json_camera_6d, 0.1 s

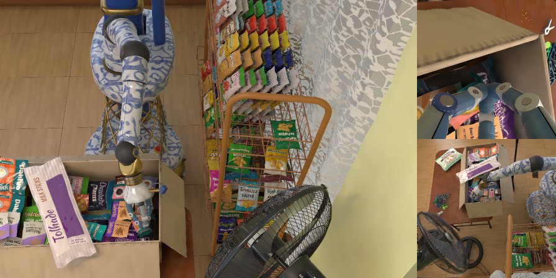R -208 275 1671, 18 93 32, -63 36 -69, 0, tips 0 -6 148, 6 4 149, -6 4 148. Camera 1638, 4 -61 -79
{"arm": {"position": [-0.208, 0.275, 1.671], "rotation": [0.753, 0.085, -0.653, -0.634, 0.358, -0.685], "gripper": 0.000, "thumb": [0.000, -0.006, 0.148], "index": [0.006, 0.004, 0.149], "middle": [-0.006, 0.004, 0.148]}}

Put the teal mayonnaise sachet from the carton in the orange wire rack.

{"arm": {"position": [-0.210, 0.279, 1.676], "rotation": [0.753, 0.084, -0.652, -0.634, 0.358, -0.686], "gripper": 0.000, "thumb": [0.000, 0.000, 0.146], "index": [-0.002, -0.001, 0.144], "middle": [0.001, -0.001, 0.144]}}
